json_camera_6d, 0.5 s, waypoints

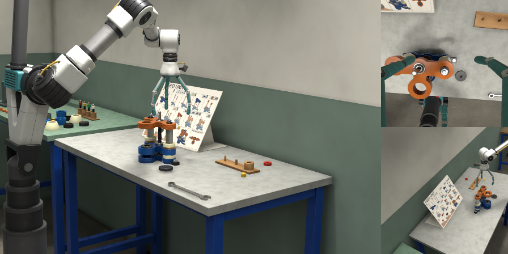R -86 -67 2375, -2 98 21, 21 21 -96, 146, tips 0 -79 200, 69 40 200, -69 40 200. Base. Camera 644, 1 -98 -21
{"arm": {"position": [-0.086, -0.067, 2.375], "rotation": [0.978, -0.026, 0.205, 0.206, 0.209, -0.956], "gripper": 0.146, "thumb": [0.000, -0.079, 0.200], "index": [0.069, 0.040, 0.200], "middle": [-0.069, 0.040, 0.200]}, "base": [0.000, 0.000, 0.000]}

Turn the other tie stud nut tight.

{"arm": {"position": [-0.086, -0.079, 2.373], "rotation": [0.814, -0.109, 0.570, 0.580, 0.177, -0.795], "gripper": 0.103, "thumb": [0.000, -0.057, 0.200], "index": [0.049, 0.028, 0.200], "middle": [-0.049, 0.028, 0.200]}, "base": [0.000, 0.000, 0.000]}
